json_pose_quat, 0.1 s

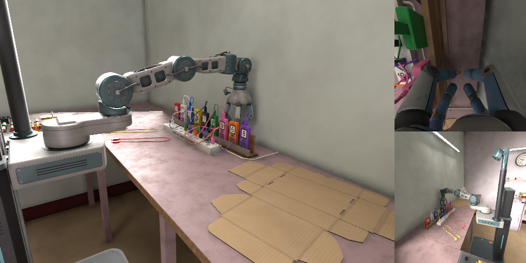R 767 -66 96, 0 0 -100, 70 -72 0, 28, tips 0 -23 158, 24 0 157, 0 24 157, -24 0 158. Base. Camera -42 -921 416, 54 79 -30, 83 -56 1
{"arm": {"position": [0.767, -0.066, 0.096], "rotation": [0.001, -0.926, -0.377, 0.000], "gripper": 0.028, "thumb": [0.000, -0.023, 0.158], "index": [0.024, 0.000, 0.157], "middle": [0.000, 0.024, 0.157], "ring": [-0.024, 0.000, 0.158]}, "base": [0.000, 0.000, 0.000]}

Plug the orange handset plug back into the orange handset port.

{"arm": {"position": [0.767, -0.065, 0.096], "rotation": [0.000, -0.926, -0.377, -0.001], "ring": [-0.024, 0.000, 0.157]}}
